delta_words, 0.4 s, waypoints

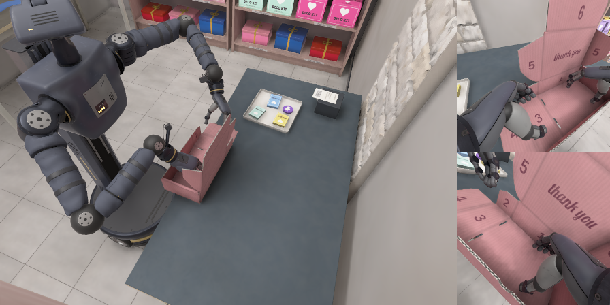R -142 946 621, 3 99 10, 99 -2 -15, 80, tips 15 -1 125, 21 94 126, 4 95 125, -13 95 122, -28 95 107. L -55 883 810, -40 79 -47, -81 -7 58, 64, tips 15 -7 124, 21 -86 125, 4 -86 125, -12 -87 121, -27 -85 110. Base. Camera 987, 1 80 60, 100 -1 0

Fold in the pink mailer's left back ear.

R left 1 down 34 near 1 tipaway 0 open 1t500500500i500500500m500500500r500500500l500500500 L right 40 down 19 away 35 tipnear 12 cw 1 tipleft 10 open 1t500499500i500499500m500500500r500500500l499498499 B499500500
